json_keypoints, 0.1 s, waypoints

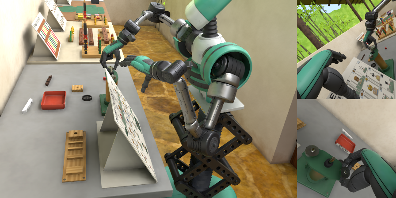R 473 -161 1010, -1 1 -100, 100 4 -1, 23, tips 14 28 124, 25 66 125, 6 66 125, -9 40 61, -21 40 55. L 410 206 1118, 31 -52 -80, -41 69 -60, 96, tips 15 12 123, 21 -106 124, 4 -106 125, -13 -107 122, -28 -104 102. Base. Camera 578 1174 1536, -20 -86 -46, -98 19 7
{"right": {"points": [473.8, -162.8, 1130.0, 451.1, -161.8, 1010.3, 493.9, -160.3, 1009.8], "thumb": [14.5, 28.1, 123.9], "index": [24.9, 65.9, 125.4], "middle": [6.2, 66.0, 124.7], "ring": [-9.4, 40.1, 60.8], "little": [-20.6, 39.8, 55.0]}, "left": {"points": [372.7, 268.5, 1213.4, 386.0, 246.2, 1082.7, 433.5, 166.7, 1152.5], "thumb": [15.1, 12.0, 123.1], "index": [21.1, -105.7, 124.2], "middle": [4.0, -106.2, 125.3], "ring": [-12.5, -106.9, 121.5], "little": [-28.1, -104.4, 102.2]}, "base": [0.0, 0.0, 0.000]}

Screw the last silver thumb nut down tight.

{"right": {"points": [474.8, -164.3, 1129.9, 462.8, -153.9, 1010.1, 484.8, -170.9, 1009.7], "thumb": [16.5, 45.9, 119.0], "index": [22.5, 56.9, 122.4], "middle": [6.3, 59.9, 122.6], "ring": [-10.4, 41.0, 57.1], "little": [-20.6, 39.8, 53.0]}, "left": {"points": [372.9, 267.8, 1214.0, 386.1, 245.5, 1083.2, 433.6, 166.0, 1153.0]}, "base": [-0.2, 0.1, -0.001]}
